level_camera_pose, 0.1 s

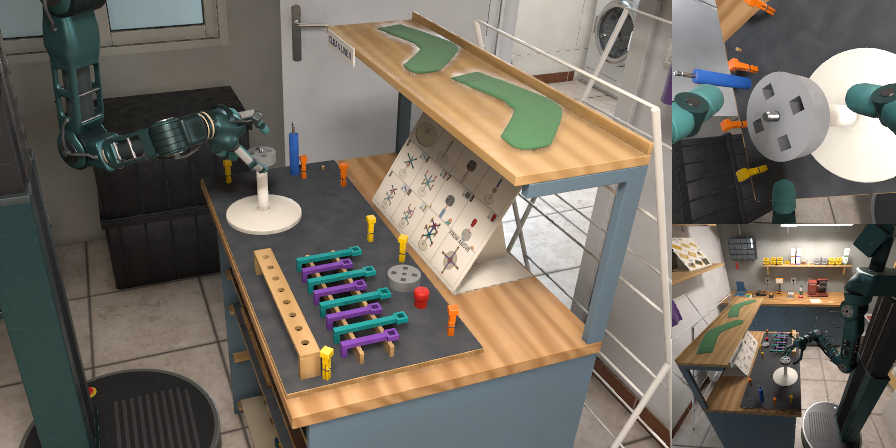R -182 643 1417, 47 68 57, -43 74 -52, 90, tips 0 -53 153, 47 27 153, -47 27 153. Base. Camera 834, 0 51 86, 100 -1 0
R455661604547568557457574448090t500500500i500500500m500500500 B500500500

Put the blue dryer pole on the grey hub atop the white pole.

R452660601540576551458564436084t500503499i496498499m504498499
